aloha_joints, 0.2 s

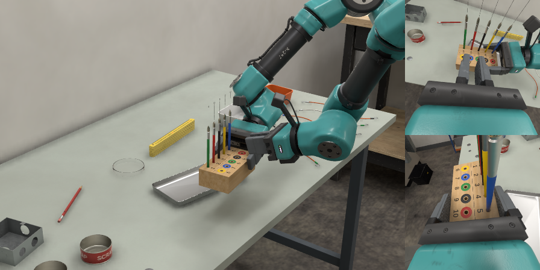R joints -3 47 94 80 44 44, 661 -16 134, 32 88 -35, 94 -34 0, 80. L joints -22 31 130 13 -47 155, 605 71 217, 89 -32 -32, -33 -94 1, 15. Camera 492 1347 826, 16 -89 -42, -98 -18 1
[-0.391, 0.546, 2.263, 0.226, -0.825, 2.710, 0.16, -0.060, 0.824, 1.638, 1.403, 0.777, 0.776, 0.85]

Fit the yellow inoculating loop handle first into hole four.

[-0.390, 0.543, 2.266, 0.226, -0.824, 2.709, 0.16, -0.059, 0.823, 1.638, 1.407, 0.781, 0.772, 0.75]
